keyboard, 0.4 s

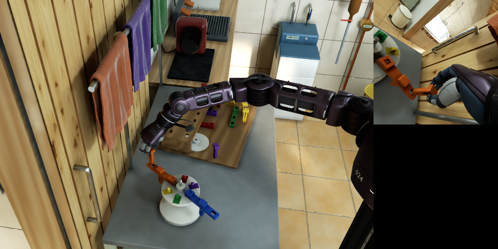R -110 902 927, -22 95 21, -69 0 -72, 15, tips 13 23 104, 20 52 105, 5 51 105, -8 34 48, -18 34 44. Base. Camera 1093, 1 65 76, 100 -2 0

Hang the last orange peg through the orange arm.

> f8 x15
